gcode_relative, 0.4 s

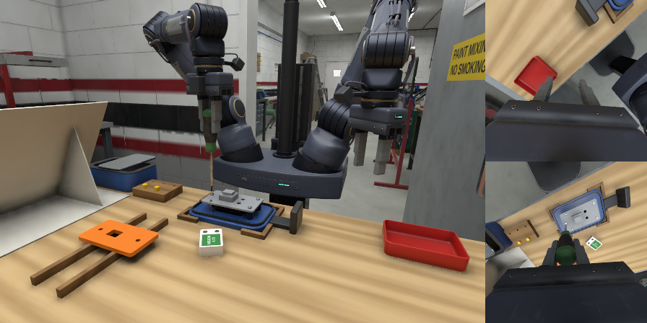R 428 -57 1097, 1 0 -100, 31 95 1, 29. L 366 292 1033, 0 0 -100, -77 -64 0, 52. Base. Camera 982 274 1198, -88 -39 -28, -41 91 1

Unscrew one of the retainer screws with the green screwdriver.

T1 G91 G1 X0.0 Y-0.4 Z-0.6 A0.1 B-0.1 C-51.4 S0.0
